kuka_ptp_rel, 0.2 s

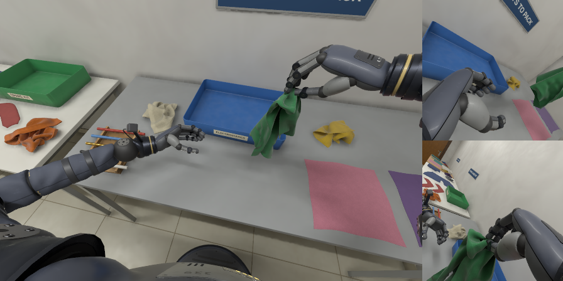R joints 45 40 -11 128 84 -72 1, 453 -107 422, 28 49 -82, 41 71 57, 0, tips 15 44 122, 22 57 125, 4 56 124, -13 53 121, -28 55 109. L joints 18 62 -47 114 147 -15 -12, 457 117 188, -9 -97 -21, -100 9 0, 53, tips 15 -13 124, 21 -81 125, 4 -82 125, -13 -82 122, -28 -84 109. Torso joints 787. Base. Head 10 52. Camera 124 13 642, 60 11 -79, 17 -98 0

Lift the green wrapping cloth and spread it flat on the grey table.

R: PTP_REL {A1 -0.42, A2 0.05, A3 -1.58, A4 2.70, A5 -6.78, A6 0.49, A7 5.72}
L: PTP_REL {A1 0.54, A2 -4.00, A3 0.95, A4 -2.57, A5 -5.00, A6 -3.05, A7 4.57}
L: GRIP(49.4)
L: SET_thumb({thumb_x 0.1, thumb_y -1.1, thumb_z 0.0})
L: SET_index({index_x 0.5, index_y 1.8, index_z 0.0})
L: SET_middle({middle_x 0.0, middle_y 1.1, middle_z 0.2})
L: SET_ring({ring_x 0.0, ring_y 1.7, ring_z 0.0})
L: SET_little({little_x 0.0, little_y 1.1, little_z 0.0})
